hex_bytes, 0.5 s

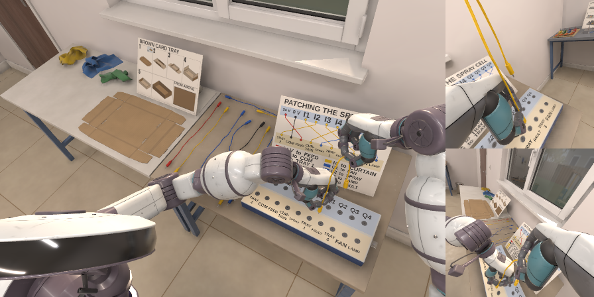R 222 645 448, -25 97 -5, -16 1 99, 0, tips 23 51 134, 28 67 135, 8 54 85. L 188 885 446, 12 97 -23, -89 0 -46, 0, tips 24 -45 135, 28 -65 137, 9 -54 93. Base. Camera 1084, -11 78 62, 99 14 0

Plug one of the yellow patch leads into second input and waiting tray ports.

800800800800800800FEF800800800800800800800800800800800800800800800FF68017F87EF80281A7EA8018027B2800800800
